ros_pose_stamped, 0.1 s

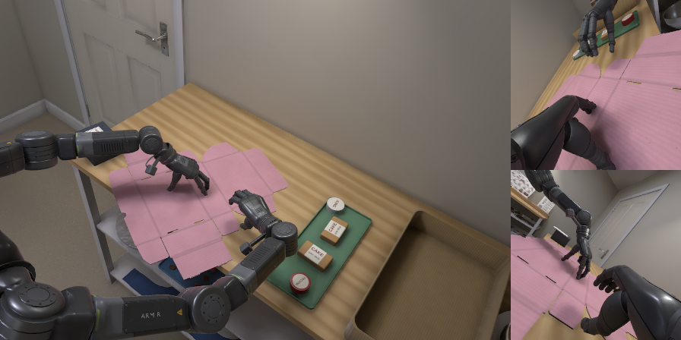R 617 -217 921, 21 54 -82, 30 76 58, 63, tips 15 8 125, 21 86 126, 4 86 126, -12 86 122, -28 88 109. L 622 -7 875, 2 -2 -100, -56 83 -2, 96, tips 15 12 122, 24 -106 124, 5 -102 125, -10 -40 66, -21 -39 60. Base. Camera -52 -646 1893, 62 36 -70, 58 -81 9
right_pose: {position: {x: 0.6166, y: -0.2171, z: 0.9214}, orientation: {x: 0.178, y: 0.936, z: 0.298, w: 0.056}}
right_gripper: {position: 0.0626}
right_thumb: {thumb_x: 0.0152, thumb_y: 0.0081, thumb_z: 0.1247}
right_index: {index_x: 0.0208, index_y: 0.0856, index_z: 0.1255}
right_middle: {middle_x: 0.0040, middle_y: 0.0857, middle_z: 0.1255}
right_ring: {ring_x: -0.0124, ring_y: 0.0864, ring_z: 0.1217}
right_little: {little_x: -0.0280, little_y: 0.0878, little_z: 0.1095}
left_pose: {position: {x: 0.6216, y: -0.0073, z: 0.8755}, orientation: {x: -0.295, y: 0.955, z: -0.011, w: 0.007}}
left_gripper: {position: 0.0960}
left_thumb: {thumb_x: 0.0151, thumb_y: 0.0123, thumb_z: 0.1224}
left_index: {index_x: 0.0237, index_y: -0.1057, index_z: 0.1243}
left_middle: {middle_x: 0.0049, middle_y: -0.1020, middle_z: 0.1249}
left_ring: {ring_x: -0.0102, ring_y: -0.0401, ring_z: 0.0658}
left_little: {little_x: -0.0212, little_y: -0.0391, little_z: 0.0600}
base: {forward: 0.0000, left: 0.0000, turn_left: 0.000}

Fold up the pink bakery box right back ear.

right_pose: {position: {x: 0.6170, y: -0.2176, z: 0.9210}, orientation: {x: 0.178, y: 0.936, z: 0.298, w: 0.056}}
right_gripper: {position: 0.0624}
right_thumb: {thumb_x: 0.0153, thumb_y: 0.0081, thumb_z: 0.1247}
right_middle: {middle_x: 0.0039, middle_y: 0.0857, middle_z: 0.1256}
right_ring: {ring_x: -0.0125, ring_y: 0.0856, ring_z: 0.1217}
left_pose: {position: {x: 0.6064, y: -0.0209, z: 0.8681}, orientation: {x: -0.332, y: 0.943, z: 0.001, w: 0.001}}
left_thumb: {thumb_x: 0.0153, thumb_y: 0.0118, thumb_z: 0.1226}
left_index: {index_x: 0.0244, index_y: -0.1050, index_z: 0.1243}
left_middle: {middle_x: 0.0069, middle_y: -0.1090, middle_z: 0.1259}
left_ring: {ring_x: -0.0103, ring_y: -0.0401, ring_z: 0.0657}
left_little: {little_x: -0.0209, little_y: -0.0391, little_z: 0.0599}
